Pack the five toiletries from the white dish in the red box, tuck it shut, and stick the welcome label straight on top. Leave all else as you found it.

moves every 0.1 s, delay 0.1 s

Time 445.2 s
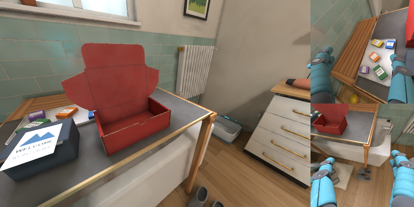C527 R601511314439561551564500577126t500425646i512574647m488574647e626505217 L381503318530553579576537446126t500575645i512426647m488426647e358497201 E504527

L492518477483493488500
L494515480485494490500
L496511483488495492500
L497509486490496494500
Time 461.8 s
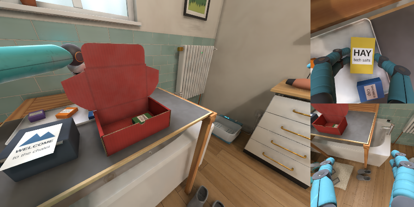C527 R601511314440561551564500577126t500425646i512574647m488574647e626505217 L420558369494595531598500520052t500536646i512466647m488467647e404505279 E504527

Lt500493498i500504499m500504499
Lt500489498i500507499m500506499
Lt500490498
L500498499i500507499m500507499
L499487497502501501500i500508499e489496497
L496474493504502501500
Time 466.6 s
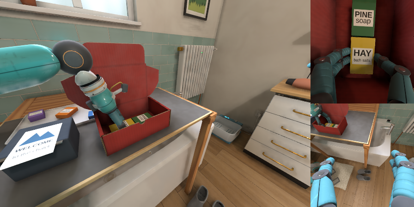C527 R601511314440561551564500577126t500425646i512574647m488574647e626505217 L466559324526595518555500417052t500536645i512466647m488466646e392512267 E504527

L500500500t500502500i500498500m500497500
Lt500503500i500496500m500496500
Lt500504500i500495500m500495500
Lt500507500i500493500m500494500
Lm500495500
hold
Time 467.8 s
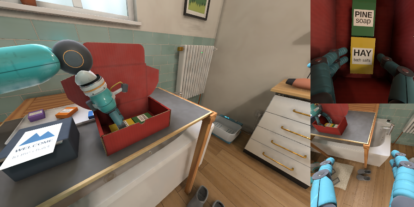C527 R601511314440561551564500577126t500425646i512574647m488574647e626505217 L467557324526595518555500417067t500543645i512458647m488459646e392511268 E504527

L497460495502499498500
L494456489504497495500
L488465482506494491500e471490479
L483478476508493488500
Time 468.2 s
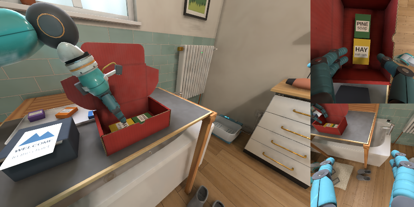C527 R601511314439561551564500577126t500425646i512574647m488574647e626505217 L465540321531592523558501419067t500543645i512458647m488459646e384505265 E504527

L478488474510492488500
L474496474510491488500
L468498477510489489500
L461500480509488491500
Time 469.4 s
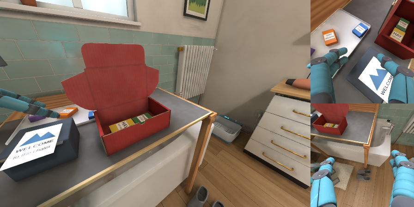C527 R601511314440561551564500577126t500425646i512574647m488574647e626505217 L414538316523578558593500463067t500543645i512458647m488459646e359498222 E504527

L475509538489486504500
L478509538488487503500
L480510536487487502500
L481510534487488502500
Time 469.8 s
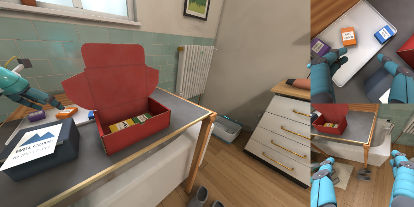C527 R601511314440561551564500577126t500425646i512574647m488574647e626505217 L403542333508588547599499484067t500543645i512458647m488459646e365499241 E504527

L482510531487489502500
L483510526488489501500
L490506515492493501500
hold
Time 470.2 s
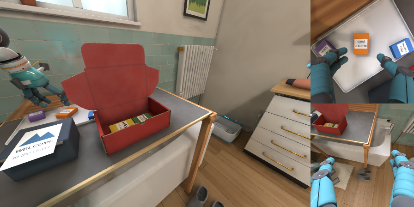C527 R601511314440561551564500577126t500425646i512574647m488574647e626505217 L395547345501595530600499500067t500543645i512458647m488459646e373499256 E504527

L499500500
hold
L500501501t500499500i500501500m500501500
L501508507t500495500i500503500m500503500
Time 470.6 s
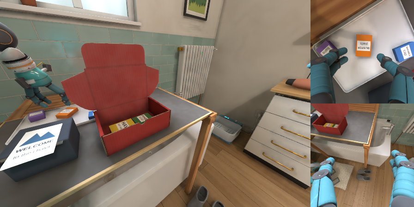C527 R601511314440561551564500577126t500425646i512574647m488574647e626505217 L395547345500596529600500501067t500543645i512458647m488459646e374499257 E504527

L503516514t500499500i500501500m500501500
L503522513t500496500i500503500m500503500
L501524509t500501500i500501500m500500501
L500520505i500501500m500500501
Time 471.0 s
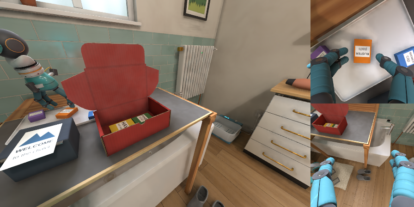C527 R601511314440561551564500577126t500425646i512574647m488574647e626505217 L396554350500596529600500500062t500540645i512460647m488460646e378503260 E504527

L500514502i500499500m500499500
L500508500
hold
hold
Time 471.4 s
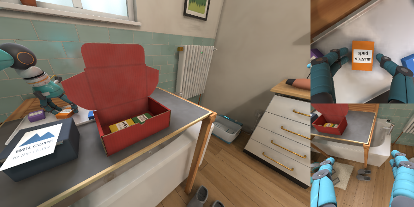C527 R601511314440561551564500577126t500425646i512574647m488574647e626505217 L396560351500596530600500500064t500541645i512460647m488460647e380505260 E504527

hold
Lt500495500i500505500m500505500
hold
Lt500495500i500505500m500505500
Lt500495500i500505500m500505500
Lt500495500i500505500m500505500
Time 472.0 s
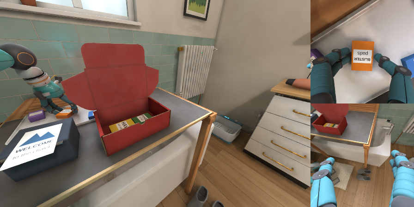C527 R601511314440561551564500577126t500425646i512574647m488574647e626505217 L396560351500596530600500500055t500536645i512464647m488464647e380505260 E504527

Lt500495500i500505500m500505500
Lt500495500i500505500m500505500
Lt500499500i500501500m500501500
Lt500496499i500502499m500502499
Lt500493498i500505499m500505499
Lt500491498i500507499m500507499
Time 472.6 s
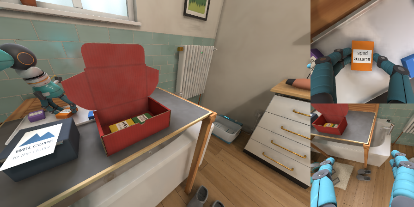C527 R601511314440561551564500577126t500425646i512574647m488574647e626505217 L396560351499596530600500500046t500532645i512468646m488468646e380505260 E504527

Li500507499m500507499
L501493499501500500500t500491499i500507499m500507499
L502480498502502500500
L503470495506505500500t500491498
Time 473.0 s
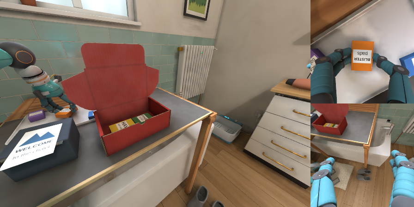C527 R601511314440561551564500577126t500425646i512574647m488574647e626505217 L397556351500595531600500499045t500531646i512469647m488469647e378503260 E504527

L505466490510508499500i500507499m500507499e477488479
L507469484512511499500
L509474480513512498500
L510479476513513497500
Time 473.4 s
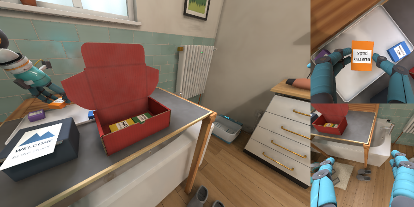C527 R601511314439561551564500577126t500425646i512574647m488574647e626505217 L400542345507588547599500484045t500531645i512469647m488469647e368499248 E504527

L511483473513513497500
L512485468512513497500
L513487462511514496500
L516488458510515496500
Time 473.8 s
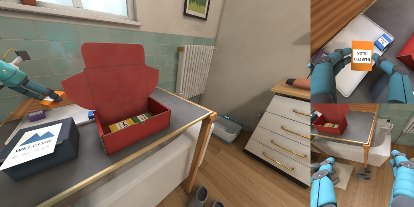C527 R601511314439561551564500577126t500425646i512574647m488574647e626505217 L405535330522578559594500465045t500531645i512469647m488469647e359495229 E504527

L519490455509515496500
L524492454507514496500
L529493456505514496500
L535495464503514497500
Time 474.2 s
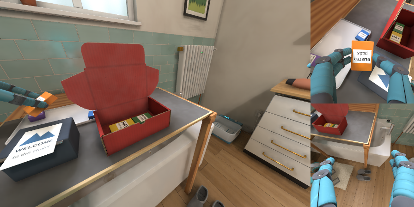C527 R601511314439561551564500577126t500425646i512574647m488574647e626505217 L416530311540569561584500445045t500531645i512469647m488469647e356493210 E504527

L542498473501513499500
L549500484498512501500
L552501496496511503500
L552502506495509504500e514520556
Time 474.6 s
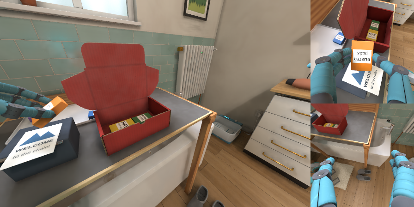C527 R601511314440561551564500577126t500425646i512574647m488574647e626505217 L437530303549570552572500431045t500531645i512469647m488469647e357495218 E504527

L550503514495507505500e526532562
L549503519494507506500e533529567
L548504524493506507500
L547505529493506508500
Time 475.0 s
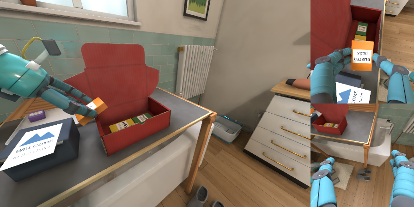C527 R601511314440562551564500577126t500425646i512574647m488574647e626505217 L459532310547579540565500424045t500531645i512469647m488469647e371507247 E504527

L545505532492505509500
L542506535492505510500
L539507538491505511500
L533508538491504512500
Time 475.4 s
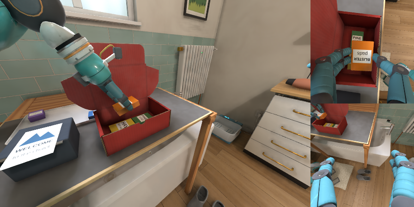C527 R601511314440562551564500576126t500425646i512574647m488574647e626505217 L477536325536590525558499419045t500531645i512469647m488469647e395506273 E504527

L525508536493503512500
L516506526495503509500
L506502512
L500500503500500501500
